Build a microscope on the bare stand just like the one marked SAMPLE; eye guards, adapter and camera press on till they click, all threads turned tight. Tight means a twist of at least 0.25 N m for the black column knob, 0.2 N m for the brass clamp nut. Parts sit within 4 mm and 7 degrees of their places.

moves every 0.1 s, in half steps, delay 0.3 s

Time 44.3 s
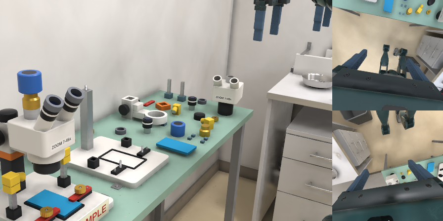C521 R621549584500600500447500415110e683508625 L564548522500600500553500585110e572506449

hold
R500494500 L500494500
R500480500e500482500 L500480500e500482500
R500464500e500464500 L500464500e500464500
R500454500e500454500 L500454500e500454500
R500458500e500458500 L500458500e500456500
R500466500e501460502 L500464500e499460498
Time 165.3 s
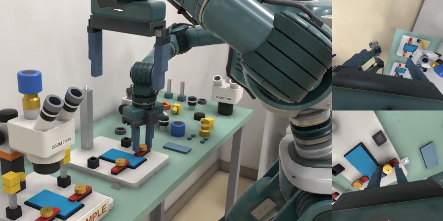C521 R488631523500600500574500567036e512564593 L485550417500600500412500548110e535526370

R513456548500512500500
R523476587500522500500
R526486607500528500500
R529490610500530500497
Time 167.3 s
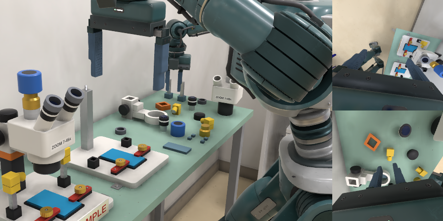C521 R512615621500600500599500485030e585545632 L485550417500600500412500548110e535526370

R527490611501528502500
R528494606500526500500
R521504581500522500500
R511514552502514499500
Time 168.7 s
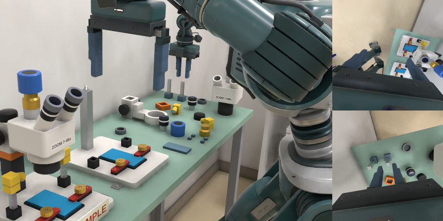C521 R521615658501600501588500453027e589544631 L485550417500600500412500548110e535526370

R500552500
R500552500
R500546500
R501526502
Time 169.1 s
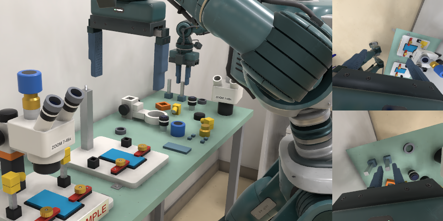C521 R521625658501600501587500451027e587545631 L485550417500600500412500548110e535526370

R500510500
hold
R500500500500502500473
R500498500
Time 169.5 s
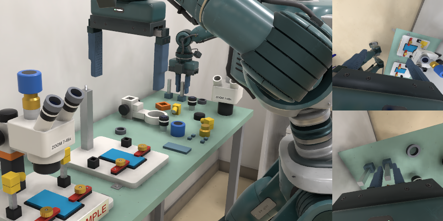C521 R521631658501600501587500451027e585546632 L485550417500600500412500548110e535526370

hold
hold
hold
hold
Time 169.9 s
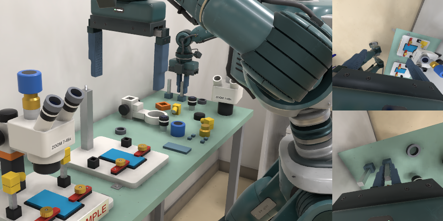C521 R521631658501600501587500450012e585546632 L485550417500600500412500548110e535526370

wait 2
R500476500
R499452496500498500500
R497438477500490500500
R494440454500482500500 L500500500
R487448429500472500500
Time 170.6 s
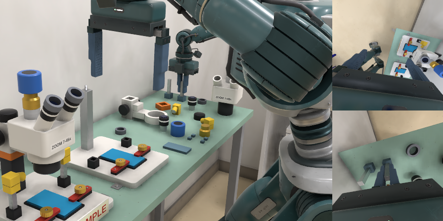C521 R521628658501600501587500450011e587545632 L485550417500600500412500548110e535526370

R479462409500464500500
R469480400499462498500
R462492397499462498500
R458500396500460500500
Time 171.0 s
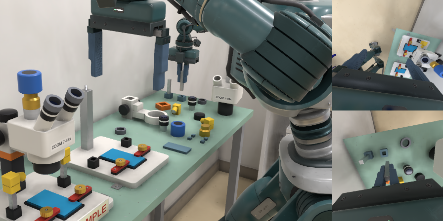C521 R519616647500600501593500464011e591543631 L485550417500600500412500548110e535526370

R459500397498462501500
R459500397497462500500
R458500396499460498500
R456500397500460500500
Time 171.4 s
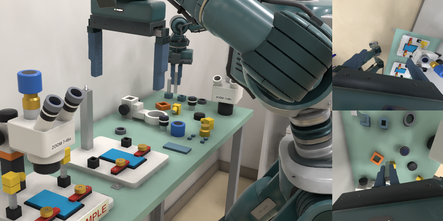C521 R511614625500600502600500492011e583546632 L485550417500600500412500548110e535526370

R459500397500462500500e422518496
R458500396500462500500
R456500397500462500500
R457500398498462501500
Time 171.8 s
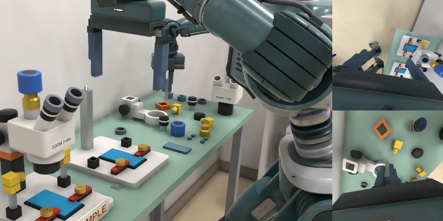C521 R502614602500600501598500521011e568550632 L485550417500600500412500548110e535526370

R456500397498460501500
R458500396498460501500
R459500397500462500500
R457500398500462500500e409510447
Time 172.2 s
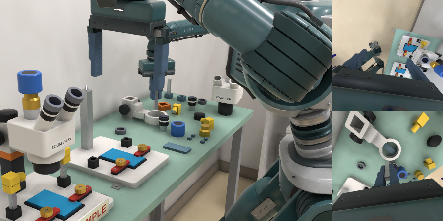C521 R493614580500600501588500548011e549555626 L485550417500600500412500548110e535526370

R456500397500462500500e409508437
R456498397498462501500e415504432
R460500402498462501500
R467506424498470501500
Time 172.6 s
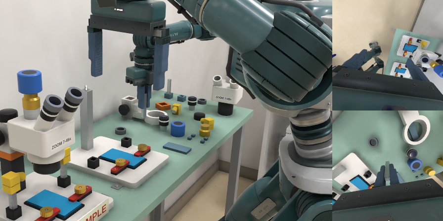C521 R484614558500600501570499571011e529558615 L485550417500600500412500548110e535526370

R478512446500480500500
R488510472500490500500
R494506487
hold
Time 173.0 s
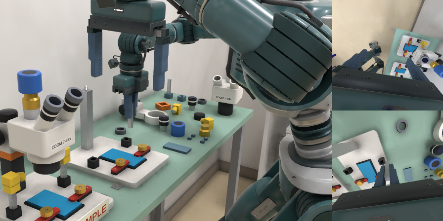C521 R477615539500600500551500586011e516559602 L485550417500600500412500548110e535526370

hold
hold
hold
hold
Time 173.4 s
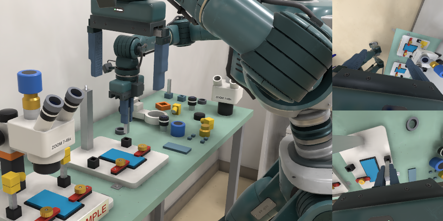C521 R476616536500600500549500587011e515560600 L485550417500600500412500548110e535526370

R500514500
R500528500
R500530500500498500500
R500524500
R500514500
hold
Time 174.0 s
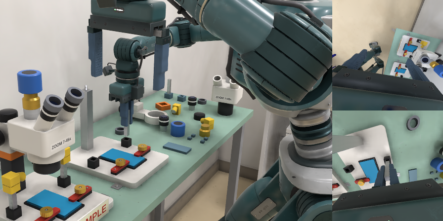C521 R476620536500600500549500587011e516562600 L485550417500600500412500548110e535526370

hold
hold
R500508500
R500518500
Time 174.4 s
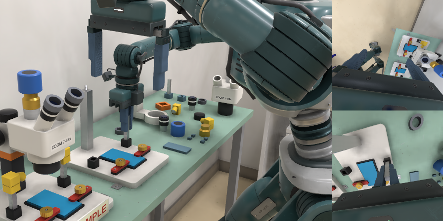C521 R476622536500600500548500588011e516563600 L485550417500600500412500548110e535526370

R500524500
R500520500
R500512500
R500504500
hold
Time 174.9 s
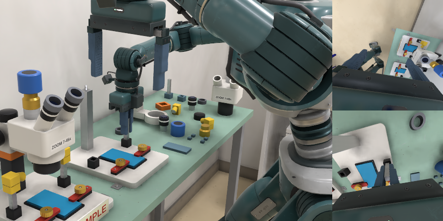C521 R476626536500600500548500588011e516565600 L485550417500600500412500548110e535526370

hold
R500504500500500500511
hold
hold
hold
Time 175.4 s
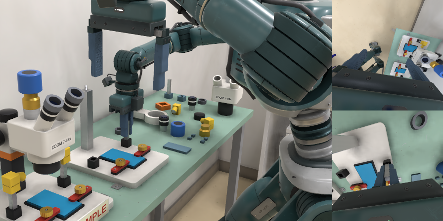C521 R476627536500600500548500588015e516565600 L485550417500600500412500548110e535526370

hold
hold
hold
hold
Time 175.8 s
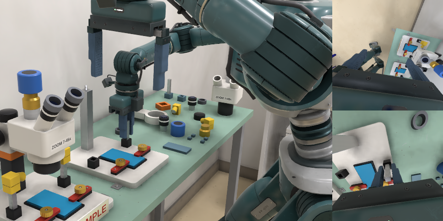C521 R476627536500600500548500588022e516565600 L485550417500600500412500548110e535526370

hold
hold
hold
R500474500
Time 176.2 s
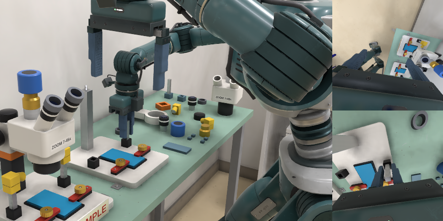C521 R476627536500600500548500588022e516565600 L485550417500600500412500548110e535526370

R500448500
R500434500
R503436508500502500500
R511452540500514500500
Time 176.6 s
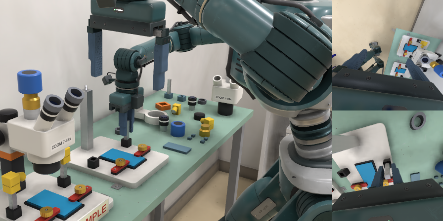C521 R475622536499600500548500588022e516563600 L485550417500600500412500548110e535526370

R521472575500526500500
R526490600499534498500
R527498604499536498500
R528502606502538499500
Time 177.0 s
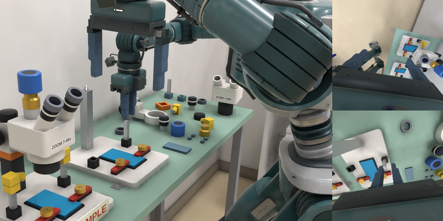C521 R478611544499600500556500583022e520558607 L485550417500600500412500548110e535526370

R530502604502538499500
R529502607500538500500e584482551
R528502606500536500500
R528500606500536500500
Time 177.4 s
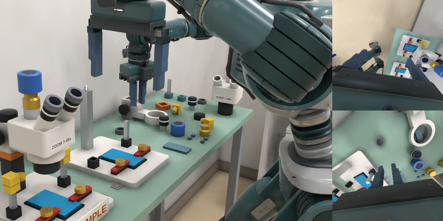C521 R483611567500600500577500564022e537556620 L485550417500600500412500548110e535526370

R527502604502536499503
R526500607502538499500
R526500607500538500500
R526502607500536500500
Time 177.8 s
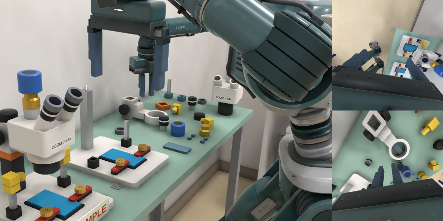C521 R489611590500600500591500541023e554553628 L485550417500600500412500548110e535526370

R526502607500536500500
R527500604500536500500
R528500606502538499500
R527500604502536499500
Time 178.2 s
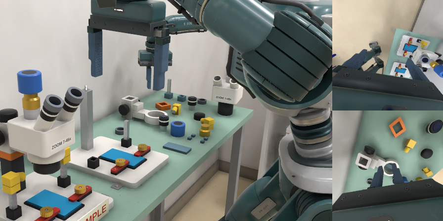C521 R495612613500600500599500515025e567550631 L485550417500600500412500548110e535526370

R526500607500536500500
R528502608501536502500
R529502607501538502500
R527500604500536500500
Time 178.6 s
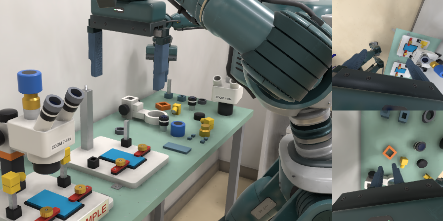C521 R500612635501600500599499488025e575548632 L485550417500600500412500548110e535526370

R524502601502536499500
R518512577502528499500
R513518551500518500500
R506516526501508502500
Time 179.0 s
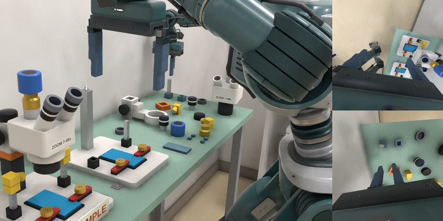C521 R506612658501600500592500462025e576548632 L485550417500600500412499548110e535526370

R502508512
R501502504502502499500
hold
R500500500500500500500
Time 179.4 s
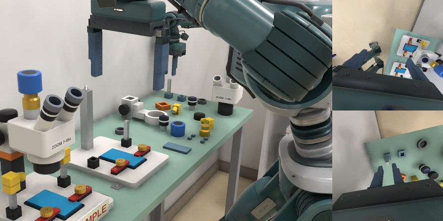C521 R508615665500600500589500454025e575549632 L485550417500600500412500548110e535526370

R499500498
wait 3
R500520500500504500500
R500540500500506500500
R500554500
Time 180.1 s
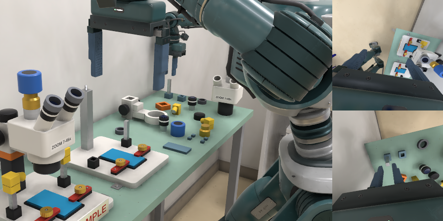C521 R508615665501600501589500454025e575549632 L485550417500600500412500548110e535525370

R500554500
R500550500
R500544500
R500528500
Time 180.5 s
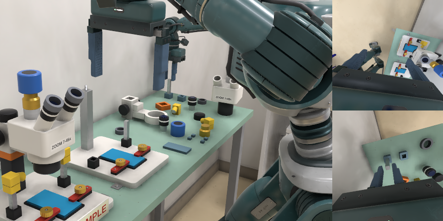C521 R508624665501600501587500451025e573551632 L485550417500600500412500548110e535525370

hold
hold
R500500500500500500475
hold
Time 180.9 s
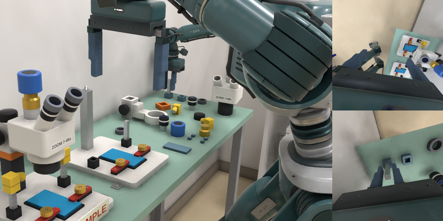C521 R508631665501600501587500451025e571553632 L485550417500600500412500548110e535525370

hold
hold
hold
hold
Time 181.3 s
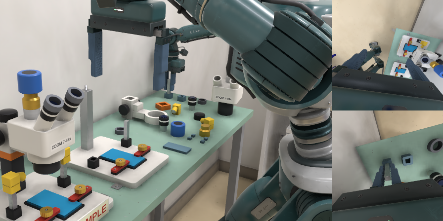C521 R508631665501600501587500451012e571553632 L485550417500600500412500548110e535525370

R500476500
R499454496
R493446478500494500500
R485452453500488500500
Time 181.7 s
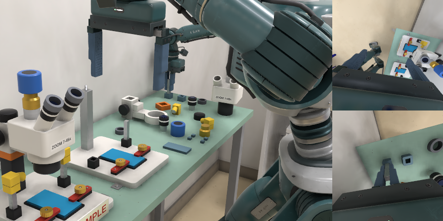C521 R508630665501600501587500451011e572552632 L485550417500600500412500548110e535526370

R478464428500480500500
R472478407500474500500
R467484398500472500500
R467484398499472498500
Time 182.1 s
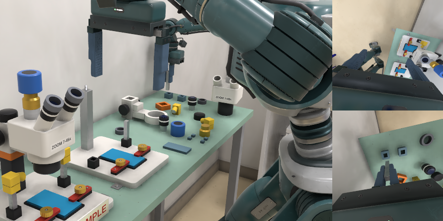C521 R505620656500600501591500459011e575549632 L485550417500600500412500548110e535525370

R469484400499472498500e477498500
R467484398498472501500
R466484397498472501500
R467486398499472498500
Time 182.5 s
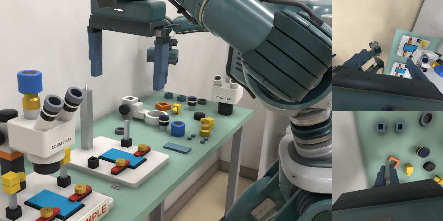C521 R499616635501600501598499479011e573549632 L485550417500600500412500548110e535525370

R467484398500470500500
R469484400500472500500e448502493
R467484398500472500500e439506487
R466482399500472500500e432508482
